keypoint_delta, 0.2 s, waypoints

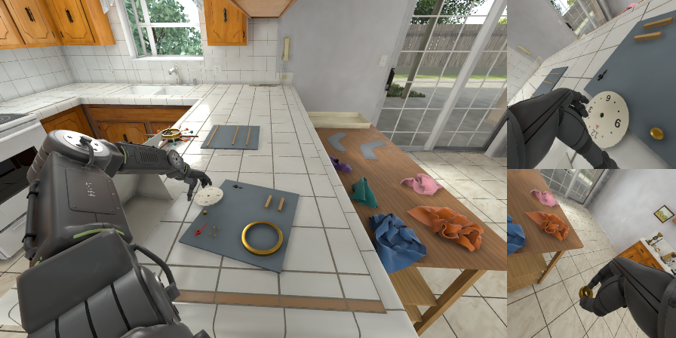R 646 463 223, 0 100 0, 91 0 40, 8, tips 13 25 104, 12 55 106, 5 38 53, -9 36 47, -18 35 42. L -206 517 641, 0 100 0, -54 0 -84, 81, tips 13 16 101, 15 -95 101, 4 -66 98, -11 -75 100, -23 -83 88. Base. Head 48 33. Camera 570, 0 54 84, 100 0 0

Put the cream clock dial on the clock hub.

R500500500508500504492500497t501515495i502484495m500500500r500499500l500500500 L500500500510500516489500484t500495502i498503501m501529468r502541459l506551469 B500500500 E500500
